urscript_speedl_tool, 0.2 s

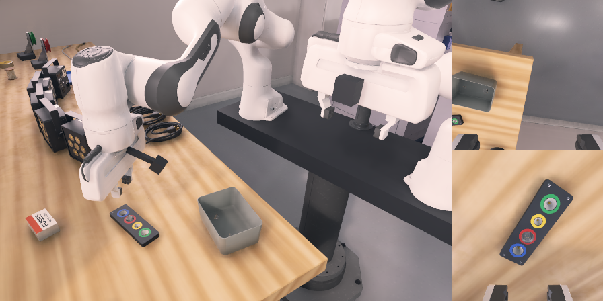R -227 439 551, 0 100 0, -21 0 -98, 32. L 205 242 469, 0 100 0, 67 0 -74, 80. Camera 553, 0 54 84, 100 0 0

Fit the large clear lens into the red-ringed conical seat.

halt
